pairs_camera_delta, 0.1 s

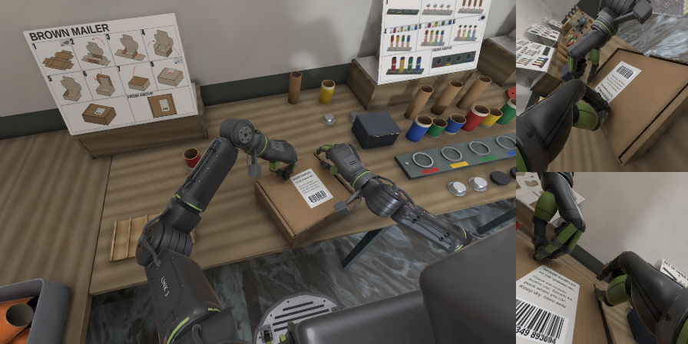R 192 -42 738, -31 -10 95, -34 -92 -21, 9, tips 13 30 124, 15 65 126, 6 43 74, -10 40 66, -21 39 60. L 76 8 719, 11 57 81, -97 23 -3, 0, tips 16 -45 121, 25 -49 125, 5 -48 124, -11 -44 54, -23 -43 50. Base. Camera 686, -3 -59 -81

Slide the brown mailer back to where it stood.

R: position x=+0 y=+0 z=+4 rotation rx=-0.1 ry=+0.2 rz=+0.0 grip=+11 thumb thumb_x=-3 thumb_y=-11 thumb_z=+1 index index_x=+0 index_y=+0 index_z=+0 middle middle_x=+0 middle_y=+0 middle_z=+0 ring ring_x=+0 ring_y=+0 ring_z=+0 little little_x=+0 little_y=+0 little_z=+0 | L: position x=+1 y=-2 z=+3 thumb thumb_x=+0 thumb_y=+6 thumb_z=+2 index index_x=+0 index_y=+0 index_z=+1 middle middle_x=+0 middle_y=-3 middle_z=+2 ring ring_x=+0 ring_y=+1 ring_z=+2 little little_x=+1 little_y=+1 little_z=+2
